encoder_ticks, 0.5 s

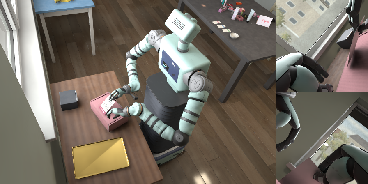R joints 22 36 -64 115 -48 -75 118, 448 -80 154, 85 14 -50, 50 5 87, 0, tips 12 35 103, 15 43 105, 3 43 105. L joints 42 40 -57 112 22 -58 70, 494 37 136, 35 -21 -91, -78 47 -41, 15, tips 13 -26 104, 18 -53 105, 3 -53 105. Torso joints 277. Base. Camera 800 774 1302, -36 -55 -75, -88 46 8
2299,2456,1324,3360,1506,1194,3386,0,12,35,103,15,43,105,3,43,105,2530,2507,1401,3328,2303,1388,2844,15,13,-26,104,18,-53,105,3,-53,105,277,0,0,2048

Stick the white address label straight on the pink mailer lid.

2269,2451,1298,3330,1493,1187,3417,0,15,46,99,16,32,100,4,38,102,2571,2382,1385,3214,2280,1371,2842,15,13,-26,104,18,-53,106,3,-53,106,277,0,0,2048
